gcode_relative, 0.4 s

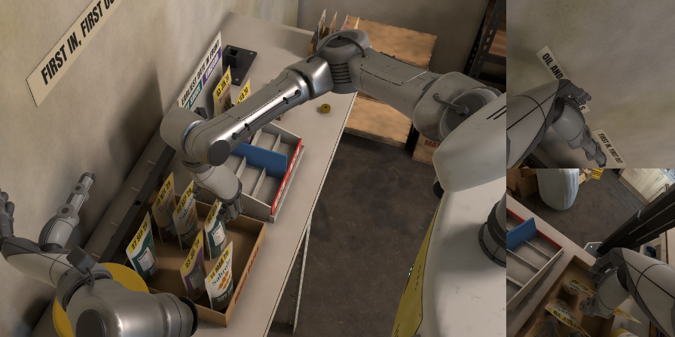R 547 -244 194, 34 0 -94, -94 0 -34, 46, tips 14 20 134, 25 82 135, 7 82 135, -11 82 131. L 620 92 639, 43 -90 2, -88 -42 24, 104, tips 9 10 133, 25 -112 135, 7 -113 135, -11 -113 131. Base. Camera 199 435 1294, 21 -57 -79, -94 -35 0

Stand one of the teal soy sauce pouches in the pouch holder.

T1 G91 G1 X-0.1 Y0.7 Z-52.1 A0.2 B-0.4 C-0.3 S46.2
